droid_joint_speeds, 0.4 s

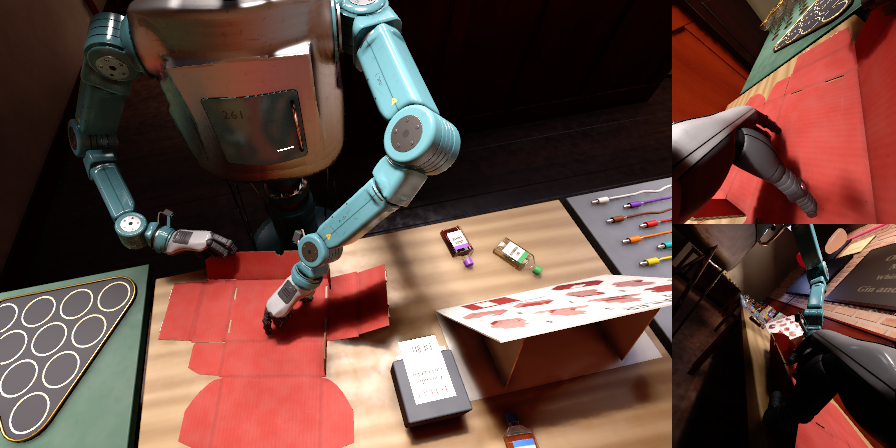R joints -6 42 -22 108 109 -44 -90, 318 -125 40, 15 55 -82, 21 79 57, 30, tips 16 16 107, 16 78 107, 6 44 75. L joints 94 15 -136 92 17 -20 86, 471 21 11, 2 -1 -100, -59 80 -2, 74, tips 15 14 121, 15 -105 123, 6 -44 74. Torso joints 277. Base. Camera 785 152 808, -57 0 -82, 8 100 -6

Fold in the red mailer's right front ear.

[0.00, 0.00, 0.00, 0.00, 0.00, 0.00, 0.00, 0.69, 0.000, 0.000, 0.000, 0.000, 0.000, 0.000, 0.000, 0.000, 0.000, 0.00, 0.00, 0.00, 0.00, 0.00, 0.00, 0.00, 0.38, -0.004, 0.021, -0.009, -0.001, 0.016, 0.003, 0.000, 0.000, 0.000, 0.000, 0.000, 0.000, 0.000]
